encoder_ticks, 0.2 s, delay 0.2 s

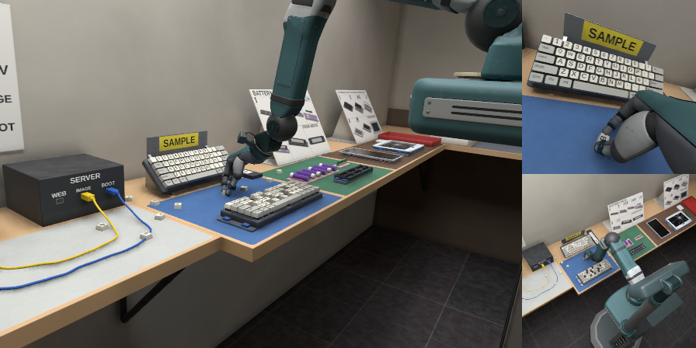R joints 0 64 106 -32 33, 623 29 836, 17 33 -93, 90 -44 1, 4, tips 15 34 125, 15 61 126, 6 44 72. Torso joints 770. Camera -23 775 1138, 56 -79 -25, -80 -59 6
2051,2782,3249,1680,2422,4,15,34,125,15,61,126,6,44,72,770

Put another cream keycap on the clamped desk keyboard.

2059,2858,3282,1429,2697,0,16,36,124,15,60,125,6,44,72,770
